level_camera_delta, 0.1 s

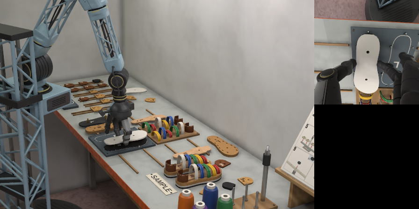R -150 962 2057, 3 100 2, -47 0 88, 56, tips 0 -40 176, 30 98 175, 0 39 178, -30 98 175. Base. Camera 1020, 0 36 93, 100 -1 0

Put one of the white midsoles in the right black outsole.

R500516500500500500485t500512497i500500500m500481496r500500500 B500500500
